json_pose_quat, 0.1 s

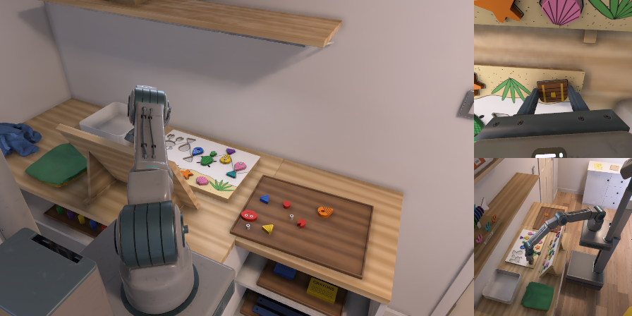R 576 456 45, 0 -1 -100, -14 99 -1, 57. Base. Camera -261 -325 861, 73 34 -59, 44 -90 2
{"arm": {"position": [0.576, 0.456, 0.045], "rotation": [0.002, -0.068, 0.998, -0.004], "gripper": 0.057}, "base": [0.000, 0.000, 0.000]}

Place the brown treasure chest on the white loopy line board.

{"arm": {"position": [0.575, 0.456, 0.038], "rotation": [0.001, -0.068, 0.998, -0.004], "gripper": 0.047}}
